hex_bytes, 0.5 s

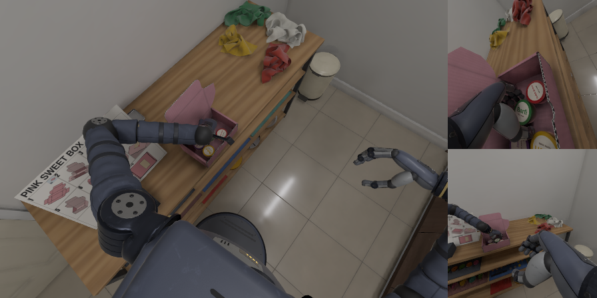R 349 550 140, -68 73 -2, -21 -17 96, 40, tips 15 19 124, 21 74 125, 4 75 126, -12 75 122, -27 77 110. L -97 859 397, -16 99 -3, -21 -7 -97, 64, tips 15 -7 124, 21 -86 126, 4 -87 126, -12 -85 122, -27 -86 110. Base. Camera 1749, -4 93 36, 100 4 0

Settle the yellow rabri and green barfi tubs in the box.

8008008008008008009378008008008008008008008008008008008008008008007D880E7458008008004EC8008008008008008008008008008008008007FD7D67F1800800800
